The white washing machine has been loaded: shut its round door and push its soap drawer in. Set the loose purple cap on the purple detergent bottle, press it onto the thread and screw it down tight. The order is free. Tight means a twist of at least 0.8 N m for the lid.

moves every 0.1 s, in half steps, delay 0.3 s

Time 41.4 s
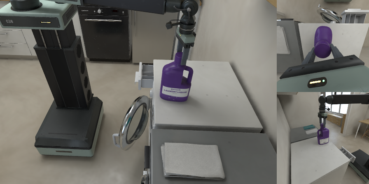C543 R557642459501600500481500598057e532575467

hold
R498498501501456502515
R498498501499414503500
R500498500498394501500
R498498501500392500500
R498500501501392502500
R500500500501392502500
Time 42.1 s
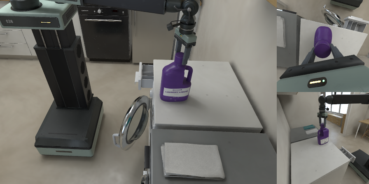C543 R556642459500600500436500577072e532575467

R501500502500392500500
R500498500500392500500
R498498501500392500500
R500500500500394500500
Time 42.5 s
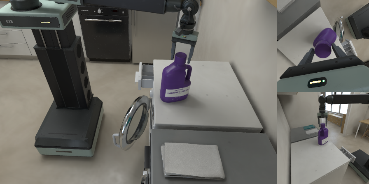C543 R556642460500600500400500510072e532575467

R500500500500394500500
R500500500501400502460
R498500501501436502460
R500500500500476500460
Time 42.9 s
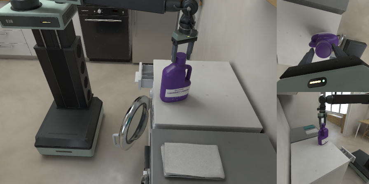C543 R556642460500600499417500445072e532575468

hold
R501500502500500500460
R501500502500500500490
R501500502500500500490
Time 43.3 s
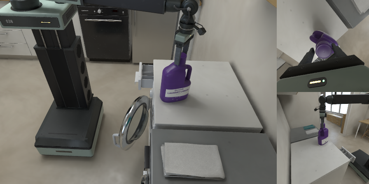C543 R556642459500600499444500417057e532575467

R501500502500500500490
hold
hold
hold
hold
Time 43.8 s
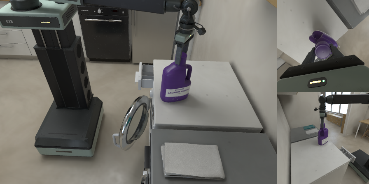C543 R556642460500600500444500417057e532575468

hold
hold
R500504500
R500506500
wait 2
R502506499500550500500
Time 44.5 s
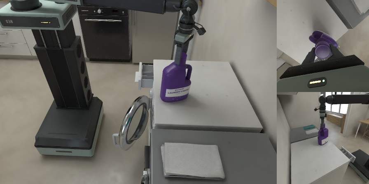C543 R556642460501600499444500417057e532575467

R503506501500600500500
R504504499498622501500
R504504494498616501500
R503504495498574501500
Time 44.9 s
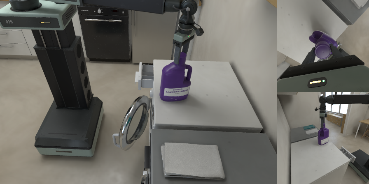C543 R555642460500600500413500450057e532575467

R503504497498530501500
hold
hold
hold
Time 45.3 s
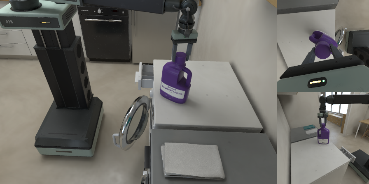C543 R555642460500600500400500490057e532575467

R505506496
hold
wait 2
R503508497498552501500
R503508497498602501500
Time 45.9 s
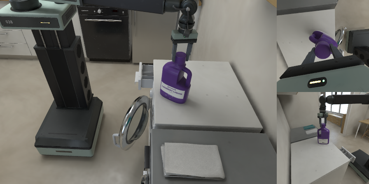C543 R555642460500600500400500491057e532576467

R505508496498626501500
R507508496498618501500
R508508497500494500500
R508508497500468500500
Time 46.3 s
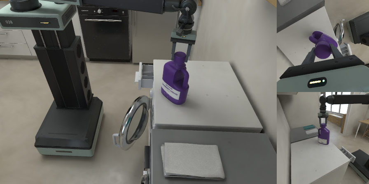C543 R555642460500600500411500545057e532576467

hold
R509508497500458500500
hold
R508508497501504502500
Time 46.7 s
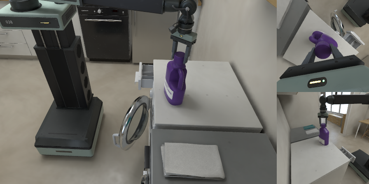C543 R555642460500600500424500565057e532576468

hold
hold
R507508496500570500500
R508508497500500500500
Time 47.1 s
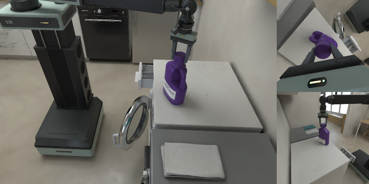C543 R555642461500600500415500552057e532576468

hold
R508506497500498500500
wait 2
R508506497500500500500
hold
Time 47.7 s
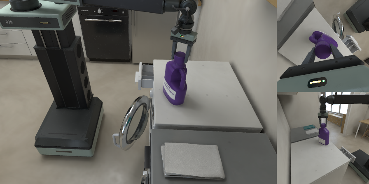C543 R555642461500600500415500553057e532576468

hold
hold
R508506497500500500539
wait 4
R496494499500500500500
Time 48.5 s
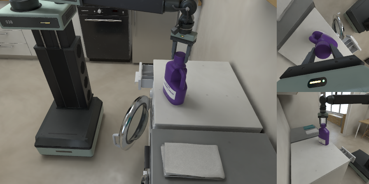C543 R556644460500600500415500553096e532576468

R507500508500498500500
R532500546498498494500
R552496586496494487500
R545496603493478479500
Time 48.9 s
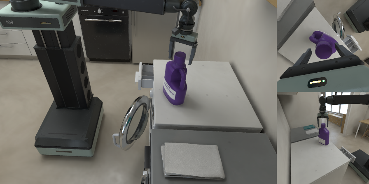C543 R557643462500600500415500552096e532576468

R519494595490456476500
R476488573486430471500
R443482557485410467500
R425478548482402466500
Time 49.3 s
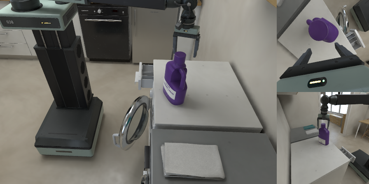C543 R565642480513599496408513538096e531576487

R419472548480398467500
R418468551477396463500
R413462555476392460460
R410458558476392460460
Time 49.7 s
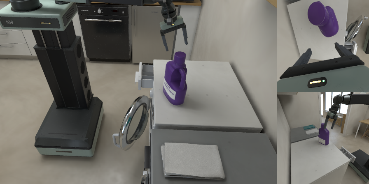C543 R551638491538593501412536470096e501576495

R408456558475394458460
R406458559477394457500
R400460561477392455460
R397458564477392451460
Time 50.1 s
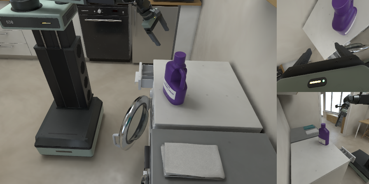C543 R530628504557578526482542411056e471576495

R396456567480394446460
R391452566483396442460
R400454559488406445500
R436468536495440466462
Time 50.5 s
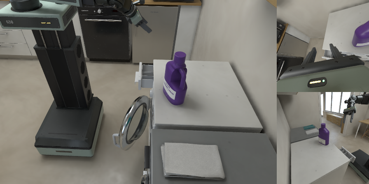C543 R508619518552565556561517423053e451576490

hold
R501498502
R500500500501498502500
hold
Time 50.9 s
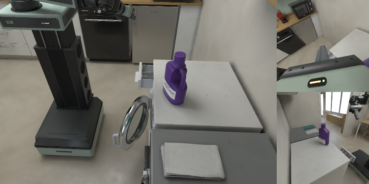C543 R497614524543557570585499448000e445576487

R500498500
hold
hold
R500500500
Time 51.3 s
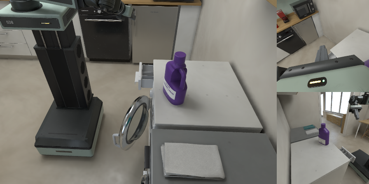C543 R497614524543557570586499449000e445576487

R500502500
R500506500
R500512500e500512500
R500520500e500520500
R500528500e498528501
R500536500e498536501
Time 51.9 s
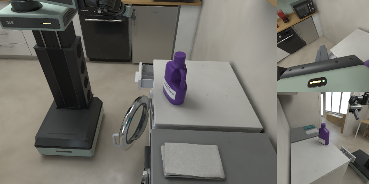C543 R497615524542557570586499449000e445577487

R500542500e500542500
R500546500e500544500
R500550500e501544502
R500558500e501546504
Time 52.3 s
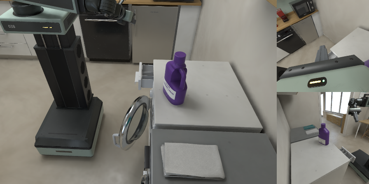C543 R497623524542557570586499449000e445584487

R499558498e501546504
R499554498e501546502
R500552500e501546502
R500550500e499546503
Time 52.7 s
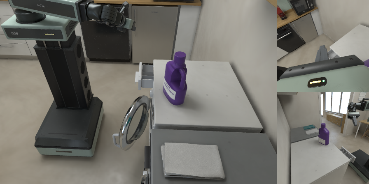C543 R497633524542559569586499449000e446594487

R500552500e501546502
R500552500e499546503
R500552500e499546503
R500552500e498546501
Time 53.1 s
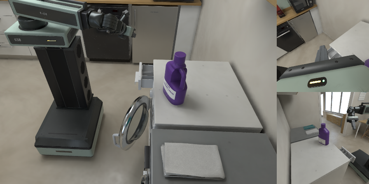C543 R497645524542559569586499449000e446604487

R499552498e498546501
R500552500e499546503
R500550500e498546501
R500550500e498546501
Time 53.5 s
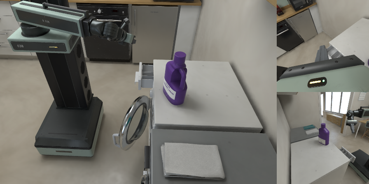C543 R497654524542559569586499449000e446614487

R500552500e498546501
R500552500e499546503
R500552500e499546503
R497550499e498546501
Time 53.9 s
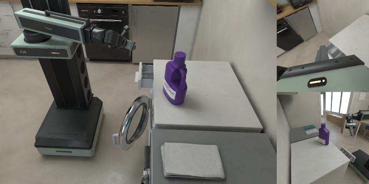C543 R497664524542559569586500449000e446624487

R500550500e498546501
R500550500e500546500
R500550500e501546502
R500550500e498546501
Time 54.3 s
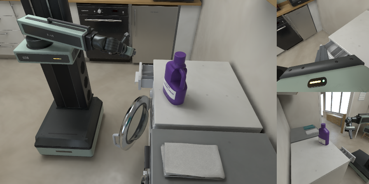C543 R497675524542559569586499449000e446634487

R500554500e501546502
R500552500e501546502
R500552500e499546503
R500552500e501546502
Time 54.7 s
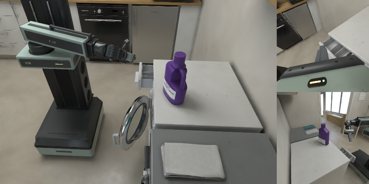C543 R497685524542559569586500449000e446644487

R500552500e498546501
R499550498e498546501
R499550498e498546501
R500552500e499546503
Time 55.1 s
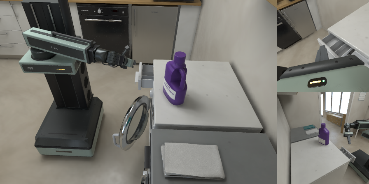C543 R497694524542559569586499449000e446654488

R500550500e499546503
R500550500e498546501
R500546500e498546501
R500540500e497546499
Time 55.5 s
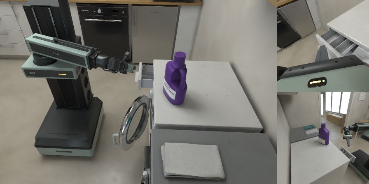C543 R497705524542559569586499449000e446664487

R500532500e497538499
R500524500e498526501
R498514501e498514501
R500508500e498508501
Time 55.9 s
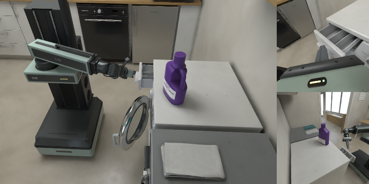C543 R497712524542557570586500449000e446674487

R500502500
hold
hold
R513528500486512509500
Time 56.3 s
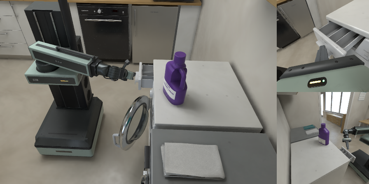C543 R497714524542557570586500449000e446676487

R530552501475526515500
R554540499481538513500
R572516495494548506500
R580504494498552501500
R577500495499550498500
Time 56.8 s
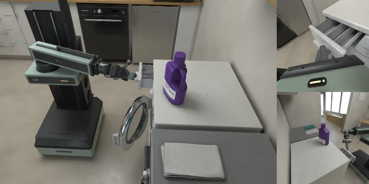C543 R501720524546567559579499439000e447675495

R564498495499538498500
R551498495499524498500
R537498498500514500500
R527498499
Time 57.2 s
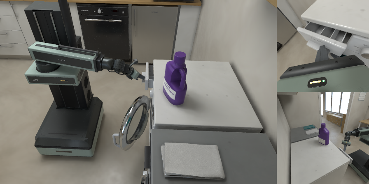C543 R517721523562568539554499416000e452676504

R515498499500502500500
R506498500
hold
hold
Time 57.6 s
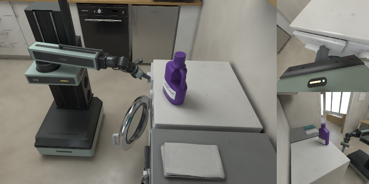C543 R524721523565568533546499411000e456676506

R502498499
R508498499
R512498498
R512498498
R510500499
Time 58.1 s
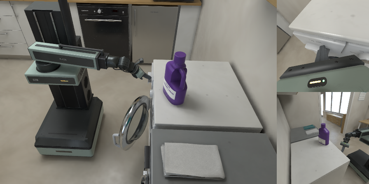C543 R525721523565568533546499411000e457676506

R511500501
R515500499
R500500500
hold
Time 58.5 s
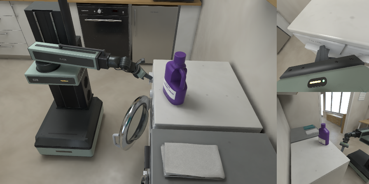C543 R527721523565568533546499411000e459675506

hold
hold
hold
hold
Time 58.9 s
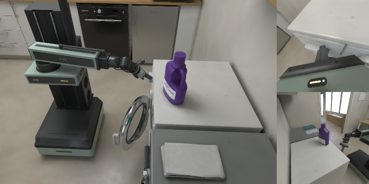C543 R527721523565568533546499411000e458676506

R467488477504490494500
R431478451507480489500
R413474434509476489500
R417478429508476491500
R421482421506478494500
R424486418504480494500
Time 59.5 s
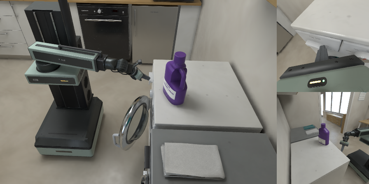C543 R515718514565563543555500417000e448675494

R423490416503482497500
R421492415503486497500
R420494419502490499500
R416496420502492499500
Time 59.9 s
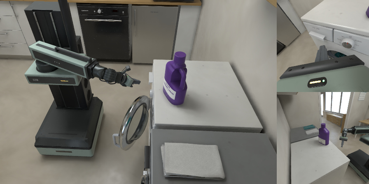C543 R499715497561558554567500425000e437676474

R415500423501492502500
R413502422501494502500
R411502424
R414502432498496501500
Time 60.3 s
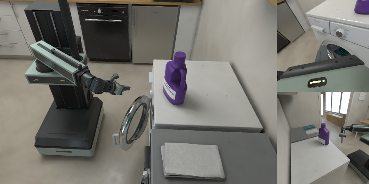C543 R482714481558557558571500429000e425675459

R444502458
hold
R497502499
hold
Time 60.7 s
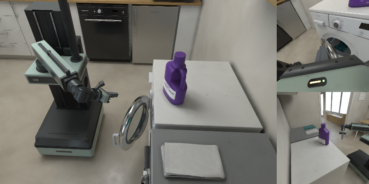C543 R467713468557557559572499431000e412675447

hold
R500506500
R500514500e500514500
R500524500e500526500
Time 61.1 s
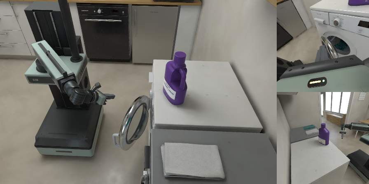C543 R466714467557557560573500431000e412676447

R500534500e500536500
R500544500e500540500
R500552500e503546501
R500556500e503546503
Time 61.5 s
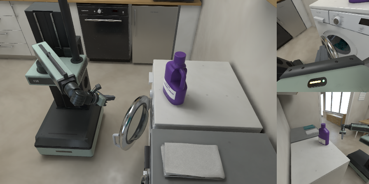C543 R466720467556557559573500431000e412680447

R500554500502500499500e503546501
R500552500e503546501
R500550500e500546500
R500554500e501546502
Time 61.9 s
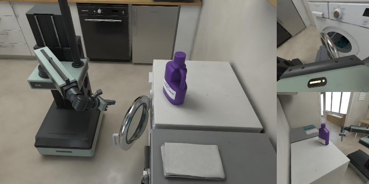C543 R466730467556558559573500431000e413690447

R500552500e501546502
R500552500e500546500
R500550500e500546500
R500550500e500546500
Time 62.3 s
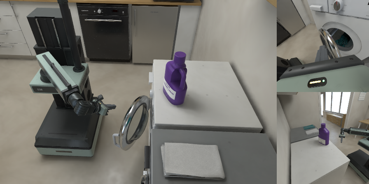C543 R466740467556559559573500431000e413700447

R500550500e500546500
R500552500e501546502
R500552500e500546500
R500550500e500546500
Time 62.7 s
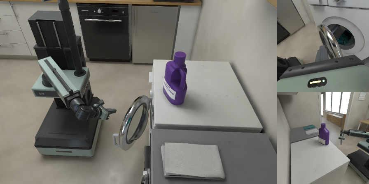C543 R466749467556558559573500431000e413710447

R500550500e500546500
R500552500e500546500
R500550500e500546500
R500552500e500546500
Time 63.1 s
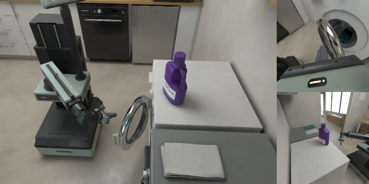C543 R466759467556558559573500431000e413720447

R497548499e498546501
R500542500e497546497
R500530500e497536497
R500518500e499520498
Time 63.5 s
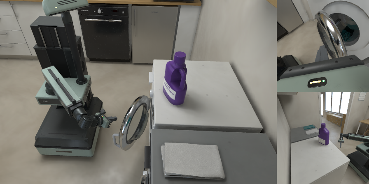C543 R466770467556558559573500431000e413730447

hold
hold
R503498497500502500500
R522500484500514500500
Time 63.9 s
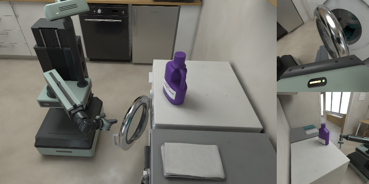C543 R466773467556557560573500431000e412735447

R544500473500526500500
R552500468500532500500
R554500465500532500500
R556500464500532500500
R556500466499534498500
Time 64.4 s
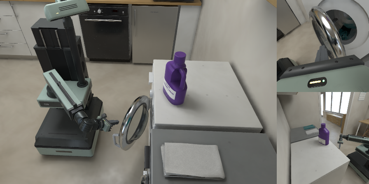C543 R472773463563557553564500423000e414735448

R557498468499534498500
R558498472499534498500
R557500475500534500500
R552500478500532500500
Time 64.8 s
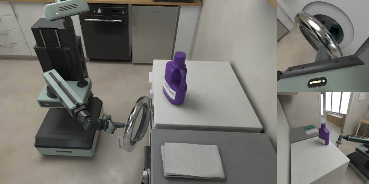C543 R485773456574557535542500409000e418735451

R547498482500530500500
R544498485497528499500
R538498487497524499500
R535498490500518500500
